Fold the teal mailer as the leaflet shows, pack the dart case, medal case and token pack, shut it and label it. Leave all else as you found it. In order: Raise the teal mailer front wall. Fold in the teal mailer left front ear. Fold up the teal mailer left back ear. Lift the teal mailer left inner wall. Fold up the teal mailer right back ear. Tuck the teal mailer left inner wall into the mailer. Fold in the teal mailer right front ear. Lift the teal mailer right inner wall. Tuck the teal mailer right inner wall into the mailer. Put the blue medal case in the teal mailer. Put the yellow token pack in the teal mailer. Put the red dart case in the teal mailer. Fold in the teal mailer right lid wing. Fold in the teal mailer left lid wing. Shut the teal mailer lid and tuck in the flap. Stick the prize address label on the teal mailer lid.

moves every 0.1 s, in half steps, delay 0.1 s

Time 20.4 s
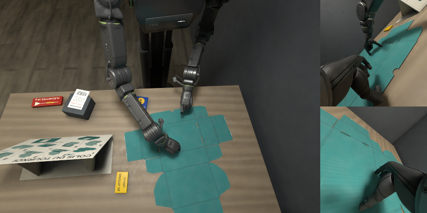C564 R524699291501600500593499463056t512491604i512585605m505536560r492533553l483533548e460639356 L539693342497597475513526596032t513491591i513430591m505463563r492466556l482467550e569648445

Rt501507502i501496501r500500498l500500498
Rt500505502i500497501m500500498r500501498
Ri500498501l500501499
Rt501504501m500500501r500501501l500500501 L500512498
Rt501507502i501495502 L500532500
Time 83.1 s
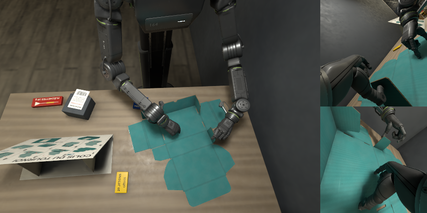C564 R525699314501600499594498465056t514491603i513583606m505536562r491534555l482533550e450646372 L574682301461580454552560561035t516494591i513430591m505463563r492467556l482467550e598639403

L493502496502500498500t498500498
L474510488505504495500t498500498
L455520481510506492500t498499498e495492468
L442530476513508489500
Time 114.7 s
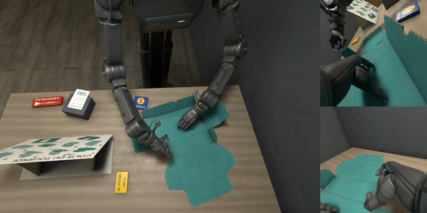C564 R521679288566570527528510405031t513509591i513570591m505536563r492534556l482533550e453644366 L544699327499600498580502560081t512507604i518418606m503409604r490414602l476415587e601637401

Rt501480509i502526504m498523530r499508525l500500513
Rt501470504i504533499m498555532r496538541l497516534
Rt499467491i505528494m499567517r498566532l493552533
Rm500550501r499565510l491569509
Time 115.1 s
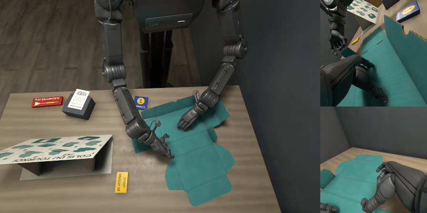C564 R521679288566570527528510405081t514486600i515600595m503569596r490551591l481537575e453644365 L544699327499600498580502560081t512507604i518418606m503409604r490414602l476415587e601637401

Rm500527494r500542493
Rm500511495r501517493l499525485
Rr500509494l501508492
R502518500i500501500l500505495e495496495 Lt501481503i500506501m500508502
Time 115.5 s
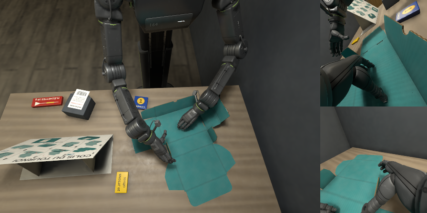C564 R521679288566570527528510405081t513469589i518609590m503610591r489608590l474602574e453644365 L544699327499600498580502560081t512507604i518418606m503409604r490414602l476415587e601637401

R503548503e494494490 Lt501480503i500507501
R503570507502500500500l499502497e497496493
R501574513l500501499
R497556522 Lt501481503i500506501
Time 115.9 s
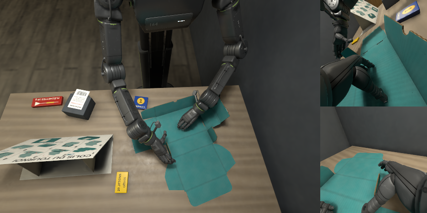C564 R521687289566570527529510405081t513469589i518610590m503611591r489611587l474605570e452643365 L544699327499600499580501560081t512507604i518418606m503409604r490414602l476415587e601636401

R493530529 Lt501482503i500505501
R490504535 Lt500483503m500507502
R490482537500498500500 Lt500484503
R489472540
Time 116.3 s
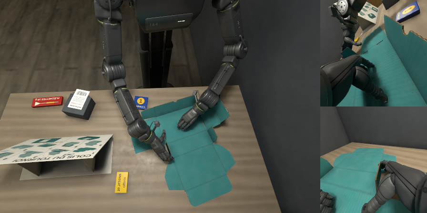C564 R520691294566570527528511405081t513469589i518612588m503611591r489611587l474605570e450645369 L544699327499600499580502560081t512507604i518418606m503409604r490414602l476415587e601637401

R490464545i500497502
R489464549i499495503 Lt500481503i500506501m500508502
R488468555i499493504m500497501
R487474558502500500500i499493505m500495503 Lt500480503
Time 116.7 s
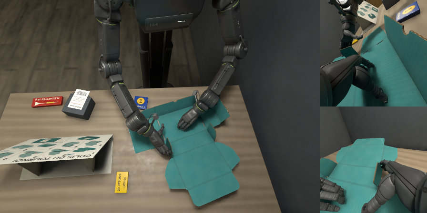C564 R518685301565571527529510405081t513469589i519614586m503615588r489611587l474605570e444647376 L544699327499600498580502560081t513507604i518418606m504409604r490414602l476415587e601636401

R486480562506500501500i499492505
R485486564508500502500i498492506m499492505 Lt500481503
R487492565512500503500i497491506m500493504 Lt500482503
R488498563514498503500i496491506 Lt500483503i500505501m500507502
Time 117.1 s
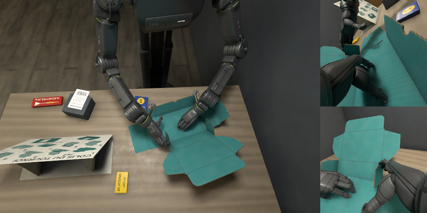C564 R516681311565571528528512405081t513469589i520613587m502611590r489611587l474605570e439647385 L544699327499600499580502560081t512507604i518418606m503409604r490414602l476415587e601637401

R488504563514498503500i495491506
R489512557514498503500
R493520550i495493505m502499501
R496520536508498502500m502500500
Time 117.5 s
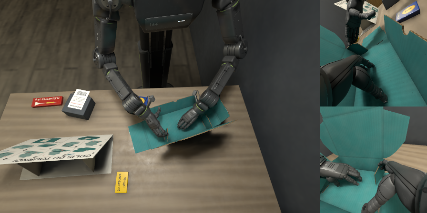C564 R513682322564570533528518406081t513469589i519608591m502607592r489611587l474605570e436647391 L544699327499600498580502560081t512507604i518418606m503409604r490414602l476415587e601637401

R497516520i496496503m502501500 Lt501482503m500508502
Rm502501500
Ri493496502
Rm503500500
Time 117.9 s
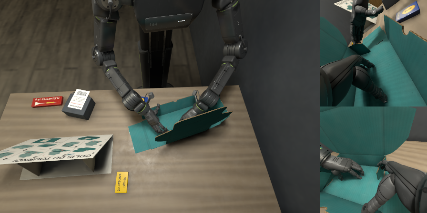C564 R513683325564569533528519406081t513469589i521610590m502610591r489611587l474605570e435647393 L544699327499600498580502560081t512506604i517418606m503409604r490414602l476415587e601637401

Ri492495502
R502508502i491495502 L505510503t501484503i500504501m500507502
R501512504 L505488503505498497500t501492502i500501500m500506502r500499500l500499500
Ri490495503 L501464504502494498500t501500500i500496499m500505501r500498500
Rm504500501 L494440507500490502500t500506498i500494498m500502500l500499499
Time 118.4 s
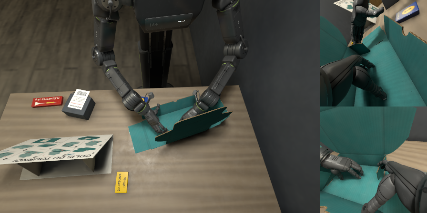C564 R513683325564570533529519406081t513469589i521610590m502610591r489611587l474605570e435647394 L544696328500600500579500562073t513502606i517418607m503414605r490413602l476415587e602636402

R501510506506500501500i489495503 L485422513497484503500t500505499i500493498m501500500r500502500l500501501
Ri488495502 L479416518495478505500t500495501i501500500m500502500r500502500
L471418520492474506500t500498500i500499499m500503500l500502501
Ri487494502 L464430524492474506500i500501499m500504500r500503500
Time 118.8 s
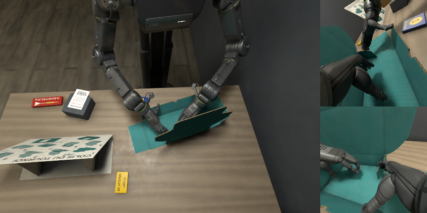C564 R513683325564570533528518406081t513469589i521611590m502611590r489611587l474605570e435647394 L541683330498600497571504570073t513502606i518418606m503415605r490414602l476416588e604636406

L452448530492474506500t500499499i500500499m500505500r500504500l500502501
Ri486493503m505499501 L441468536492474506500i500499499r500504500l500502501
L431484542492474506500t500496500i500503499m500505500r500504500l500502501
Ri485493503 L424496546492474506500t500495501i500496499m500502500r500504500l500503501
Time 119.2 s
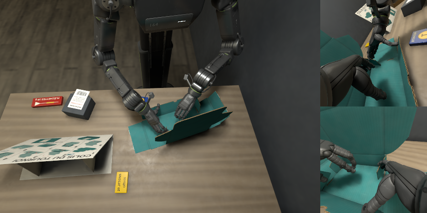C564 R513683325564570533528518406081t513469589i521610589m502611590r489611587l474605570e435647394 L530676336494599491558511581066t513500605i517422607m503421605r490419602l477419589e598641413

L426506545492476506500t500486501i500501500m500504500r500504500l500503501
Ri484493503 L437520541495480505500t500498500i500497499m500503500r500503500l500503501
Ri483493503m506499502 L454538529495484503500t500501499i500501499r500502500
Ri483492503 L475558519
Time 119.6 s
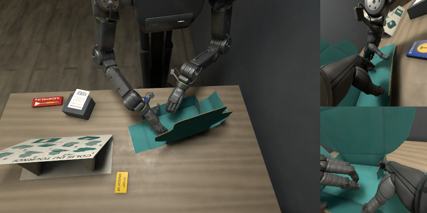C564 R513683325564570533528518406081t513469589i521611590m502611590r489611587l474605570e435647394 L520680343493599487547515587061t513496605i517420606m503424605r490423602l477422590e586647422

R502510502i482492502 L494556501i500502499r500501500
L506534481500500500500i500503500
R502514502500500500500t500501501i490495502m504498502r500499501 L514506464t500498500i501500500m500501500
R500524502487500495500i490495502 L516490456t499500500i500503500
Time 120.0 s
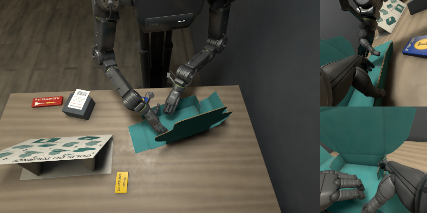C564 R513683325564570532528517406081t513469589i520610590m502611591r489611587l474605570e435647394 L520685340493599487546515587062t513497604i518422606m503424605r490424602l477422591e584648422

R500528502477500493500i495498501m503499501r500498503l501498502 L515488462i500502500
R498526500479500493500t500506504i496496502m502498501r500498502
R498518498486500497500t500511508i496493505m502496502r500496504l501497504 L505496489
R499512496494500499500i496494504m501497501r500495503l501497504 Lt499499500
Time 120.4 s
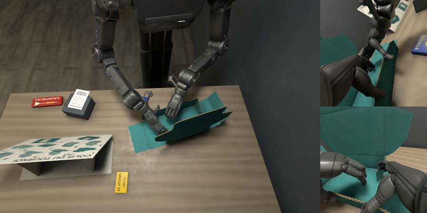C564 R512686325567571522528503404081t515472591i522609590m502608592r489608590l475603572e433647398 L522684336493599487547515587061t512498604i518424606m503425605r490424602l477422591e585647418

R499510496497500497500t498504503i496497502m501500500
R499508494t497501500
R500508492498498498500
R500506490498498500500
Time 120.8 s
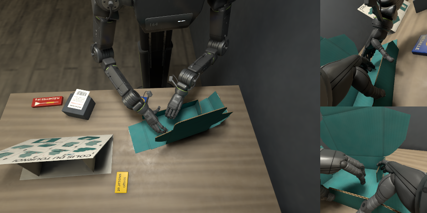C564 R512686324568571520529500404081t517473592i522607591m502608592r489604592l476601575e433646397 L522684335493599487547515587060t512497604i518424606m503425605r490424602l477422591e585647418

R500506492
R499506496498500500500
hold
hold
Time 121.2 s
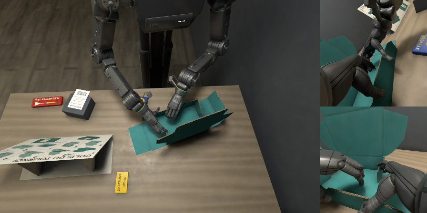C564 R512686323568571519529499404081t516472592i522607591m501608592r489604592l476601575e433646397 L522684335493599487547515587060t512497604i518424606m503425605r490424602l477422591e585647418

hold
L506458508t500498500r500502500l500502501
L519418515t501492500i500503500m500502500r500504500l500504501e532488493
L549406517498506502500t500498500i500501500r500502500e566474499
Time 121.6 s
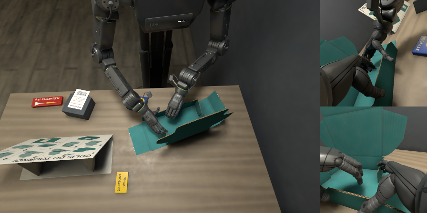C564 R512686323568571519528499404081t516472592i522607591m501608592r489604592l476601575e433646397 L523678336493599487546515587058t512495604i518425606m503425605r490425602l477424591e587647418

L580424516495514503500t500496500i500504500m500505500r500504500l500504500
L609448515495520505500i500501500m500501500l500502500
L626462514494522507500t500490500i500504500m500502500r500504500l500503500
L635468512494522507500t500499500i500501500m500502500r500502500
